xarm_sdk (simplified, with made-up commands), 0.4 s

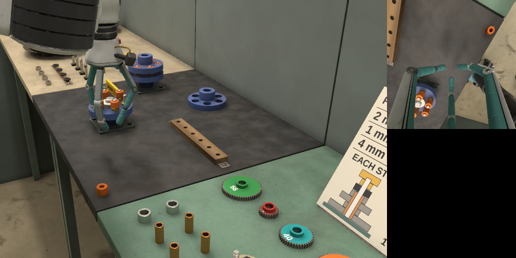R 452 -146 89, -2 1 -100, -99 12 2, 34, tips 0 -23 199, 20 12 200, -20 12 199. Base. Camera 178 -1050 524, 44 78 -44, 88 -48 1
arm.set_servo_cartesian([451.5, -146.5, 89.0, 178.9, 0.3, -96.9])
arm.set_gripper_position(164)
arm.move_thumb(0.0, -23.2, 199.3)
arm.move_index(20.3, 11.7, 199.6)
arm.move_middle(-20.0, 11.6, 199.0)
base.move(0.0, 0.0, 0.0)

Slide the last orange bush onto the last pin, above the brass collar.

arm.set_servo_cartesian([397.7, -257.2, 60.1, 179.7, -0.2, -103.4])
arm.set_gripper_position(166)
arm.move_thumb(0.0, -23.1, 199.3)
arm.move_index(20.8, 11.6, 199.7)
arm.move_middle(-19.3, 12.0, 198.9)
base.move(0.0, 0.2, 0.0)
